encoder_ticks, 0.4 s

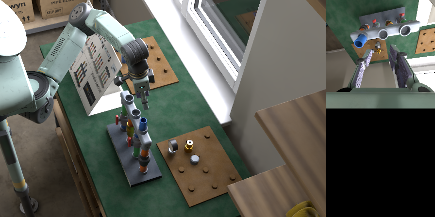R joints -40 115 56 111 62 105 109, 584 -158 1095, 16 -5 -99, 20 98 -1, 46. Torso joints 612. Base. Camera 121 -1113 2431, 30 53 -79, 91 -40 8
1590,3357,2684,3311,2750,3245,3290,46,612,0,0,2048

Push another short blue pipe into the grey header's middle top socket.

1462,3315,2679,3289,2778,3281,3334,46,611,0,0,2048
